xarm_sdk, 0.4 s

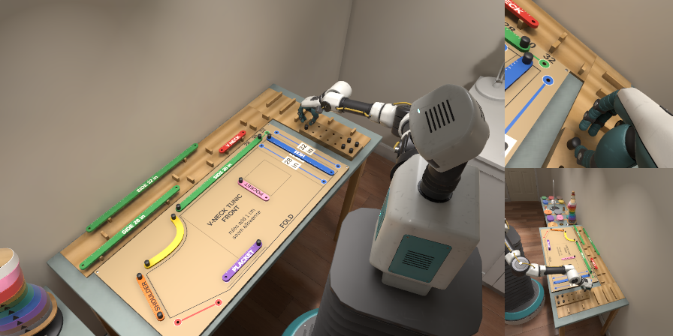R 386 -686 52, 4 -1 -100, 94 -35 4, 19, tips 15 30 124, 23 64 125, 6 64 125, -10 40 66, -21 39 59. Base. Camera 167 641 1248, 22 -63 -75, -94 -33 0
arm.set_servo_cartesian([386.5, -685.9, 52.0, 177.9, -0.1, 69.8])
arm.set_gripper_position(170)
arm.move_thumb(15.2, 29.7, 123.7)
arm.move_index(23.5, 63.6, 124.9)
arm.move_middle(6.1, 64.2, 124.8)
arm.move_ring(-10.1, 40.2, 65.8)
arm.move_little(-21.3, 39.2, 59.2)
base.move(0.0, 0.0, 0.0)

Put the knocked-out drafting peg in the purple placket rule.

arm.set_servo_cartesian([386.1, -684.7, 37.6, 177.9, -0.1, 69.8])
arm.set_gripper_position(188)
arm.move_thumb(15.1, 28.9, 124.8)
arm.move_index(23.5, 65.2, 125.0)
arm.move_middle(7.1, 65.0, 125.2)
arm.move_ring(-9.6, 40.2, 66.4)
arm.move_little(-21.0, 39.1, 59.3)
